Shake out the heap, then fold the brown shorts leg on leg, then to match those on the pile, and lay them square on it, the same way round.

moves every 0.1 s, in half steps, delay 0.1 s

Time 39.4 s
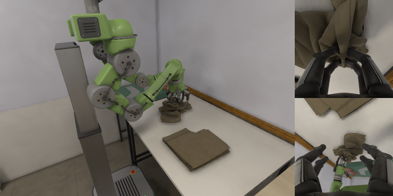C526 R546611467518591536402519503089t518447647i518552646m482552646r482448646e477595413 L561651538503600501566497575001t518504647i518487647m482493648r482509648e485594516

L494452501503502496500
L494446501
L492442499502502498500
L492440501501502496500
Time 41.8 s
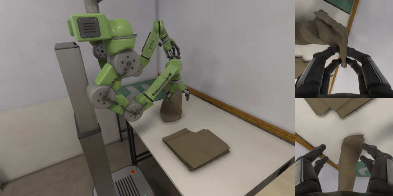C526 R546611467519591536402519503089t518447647i518552646m482552646r482448646e477595413 L552561540549583526560446559001t518504647i518488647m482494648r482510648e477570512

L490434499510502485500
L490436501508502487500
L492438501508502487500
L492444499509502489500
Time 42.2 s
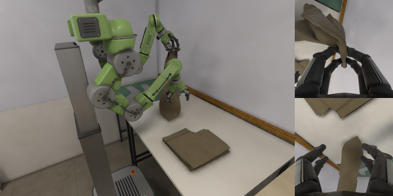C526 R546611467519591536402519503089t518447647i518552646m482552646r482448646e477595413 L551545541560574531554434553000t518504647i518488647m482494647r482510648e478566512

Re502502500 L492448499509502489500e487476494
L492452499509502489500
L494454499509502489500
L494458499507500491500
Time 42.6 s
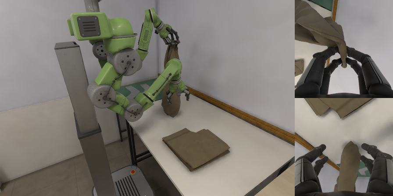C526 R546611467518591536402518503089t518447647i518552646m482552646r482448646e478595413 L550535541565568534549428548000t518504647i518488647m482494647r482510648e477561511

L496464499505500491500
L496468499505502493500
L494472499505502493500m500539472
L494476499
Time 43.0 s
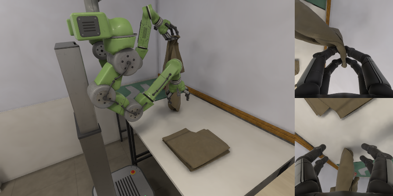C526 R546611467519591536402519503089t518447647i518552646m482552646r482448646e478595413 L550525541570561537545422544000t518504647i518488647m482494647r482510648e478558511

L496486499502500498500
hold
hold
hold
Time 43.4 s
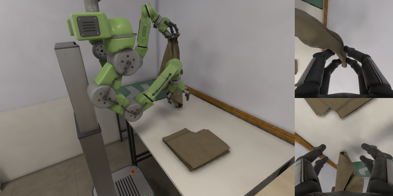C526 R546611467519591536402519503089t518447647i518552646m482552646r482448646e478595413 L550522541572559537543421543000t518504647i518488647m482494647r482510648e479557511

hold
hold
hold
hold
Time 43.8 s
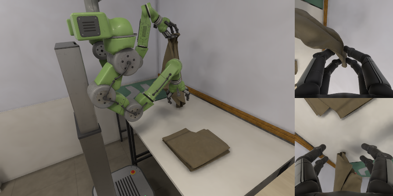C526 R546611467519591536402519503089t518447647i518552646m482552646r482448646e478595413 L550523541572559537543421543000t518504647i518488647m482494647r482510648e479557511

hold
hold
hold
hold
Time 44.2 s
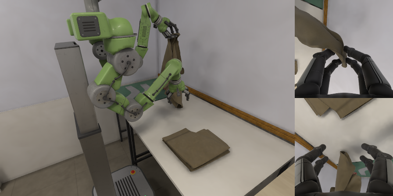C526 R546611467519591536402519503089t518447647i518552646m482552646r482448646e478595413 L550522541572559537543421543000t518504647i518488647m482494647r482510648e479557511

hold
hold
hold
hold
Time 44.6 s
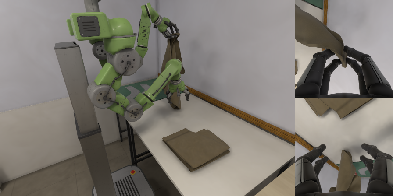C526 R546611467519591536402519503089t518447647i518552646m482552646r482448646e478595413 L550522541572559537543421543000t518504647i518488647m482494647r482510648e479557511

hold
hold
hold
hold
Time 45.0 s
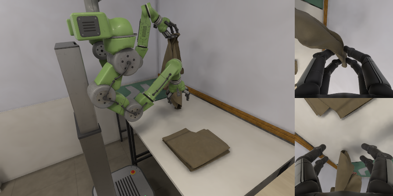C526 R546611467519591536402519503089t518447647i518552646m482552646r482448646e478595413 L550522541572559537543421543000t518504647i518488647m482494647r482510648e479557511

hold
hold
hold
hold
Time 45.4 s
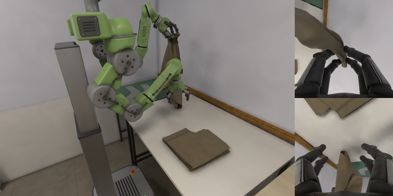C526 R546611467519591536402519503089t518447647i518552646m482552646r482448646e478595413 L550522541572559537543421543000t518504647i518488647m482494647r482510648e479557511

hold
hold
hold
hold
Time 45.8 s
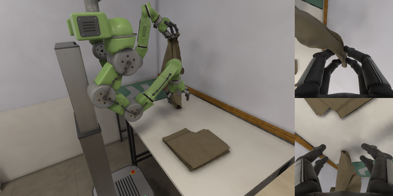C526 R546611467519591536402519503089t518447647i518552646m482552646r482448646e478595413 L550522541572559537543421543000t518504647i518488647m482494647r482510648e479557511

hold
hold
hold
hold
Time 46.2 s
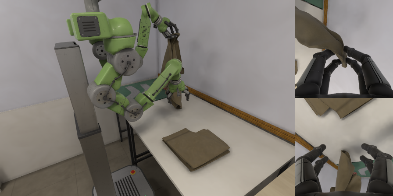C526 R546611467519591536402519503089t518447647i518552646m482552646r482448646e478595413 L550522541572559537543421543000t518504647i518488647m482494647r482510648e479557511

hold
hold
hold
hold
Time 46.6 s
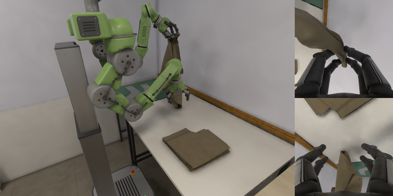C526 R546611467519591536402519503089t518447647i518552646m482552646r482448646e478595413 L550522541572559537543421543000t518504647i518488647m482494647r482510648e479557511

hold
hold
hold
hold
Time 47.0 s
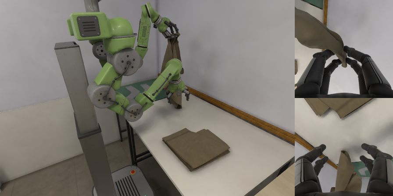C526 R546611467519591536402519503089t518447647i518552646m482552646r482448646e478595413 L550522541572559537543421543000t518504647i518488647m482494647r482510648e479557511

hold
hold
hold
hold
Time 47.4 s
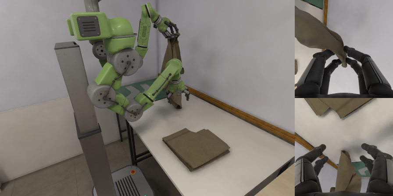C526 R546611467519591536402519503089t518447647i518552646m482552646r482448646e478595413 L550523541572559537543421543000t518504647i518488647m482494647r482510648e479557511

hold
hold
hold
hold
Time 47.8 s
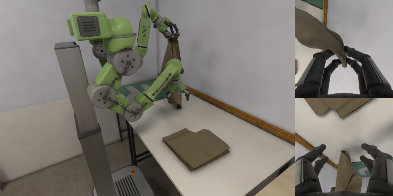C526 R546611467519591536402519503089t518447647i518552646m482552646r482448646e478595413 L550522541572559537543421543000t518504647i518488647m482494647r482510648e479557511

hold
hold
hold
hold
hold
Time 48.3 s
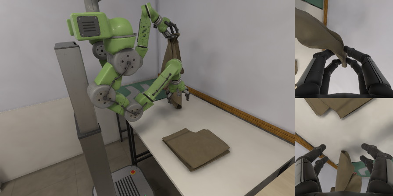C526 R546611467519591536402519503089t518447647i518552646m482552646r482448646e478595413 L550522541572559537543421543000t518504647i518488647m482494647r482510648e479557511

hold
hold
hold
hold
L496496499504502499500
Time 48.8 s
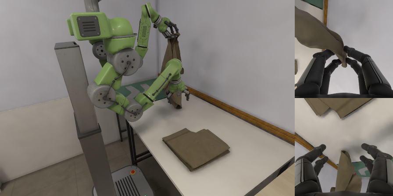C526 R546611467519591536402519503089t518447647i518552646m482552646r482448646e478595413 L550522541572559537543421543000t518504647i518488647m482494647r482510648e479557511

L496496499506504501500
L496496501508506503500
L496494501511506505500
L496492501515508506500
